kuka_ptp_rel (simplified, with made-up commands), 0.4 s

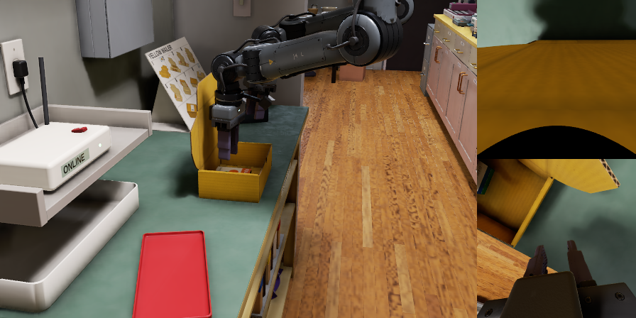R joints -19 11 -18 103 -8 -74 -17, 319 -175 945, 14 0 -99, 71 -70 10, 33. L joints -6 1 -32 84 18 -78 5, 339 72 912, 2 1 -100, -16 -99 -2, 36. Torso joints 718. Base. Camera 62 1231 1350, 20 -91 -36, -98 -21 0

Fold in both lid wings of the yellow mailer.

L: PTP_REL {A1 -2.82, A2 6.51, A3 4.03, A4 8.05, A5 -12.54, A6 -1.10, A7 -13.60}
